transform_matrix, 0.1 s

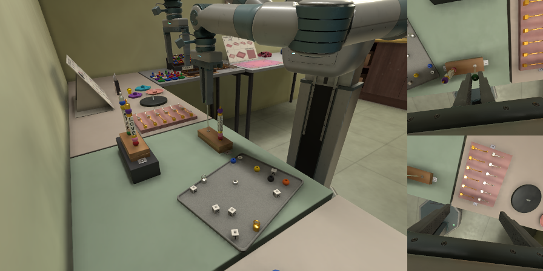R 459 -422 254, 0 0 -100, 0 -100 0, 128. L 520 -153 157, 0 0 -100, -14 -99 0, 17. Base. Camera 970 408 400, -53 -70 -47, -78 62 -4
right matrix: 1.000 -0.001 -0.001 0.459 -0.001 -1.000 0.002 -0.422 -0.001 -0.002 -1.000 0.254; gripper: 0.128
left matrix: 0.990 -0.142 -0.001 0.520 -0.142 -0.990 -0.004 -0.153 0.000 0.004 -1.000 0.157; gripper: 0.017
base: 0.000 0.000 0.000

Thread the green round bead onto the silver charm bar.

right matrix: 1.000 -0.001 -0.001 0.459 -0.001 -1.000 0.003 -0.422 -0.001 -0.003 -1.000 0.254
left matrix: 0.990 -0.143 -0.002 0.520 -0.143 -0.990 -0.004 -0.153 -0.001 0.004 -1.000 0.113; gripper: 0.014
